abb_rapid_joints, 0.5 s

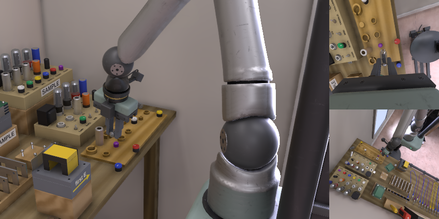R joints 61 25 48 130 -48 31 123, 428 -156 86, 15 -14 -98, -98 14 -17, 18. Torso joints 487. Camera -54 745 660, 31 -84 -44, -93 -36 3
MoveAbsJ [61.0,24.5,47.5,129.9,-48.3,31.0,122.6], vmax, fine, tool0;
g_MoveTo 17.5;
Set_torso [486.6];

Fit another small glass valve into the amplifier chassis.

MoveAbsJ [79.6,33.4,58.5,124.6,-28.9,12.3,118.1], vmax, fine, tool0;
g_MoveTo 0.0;
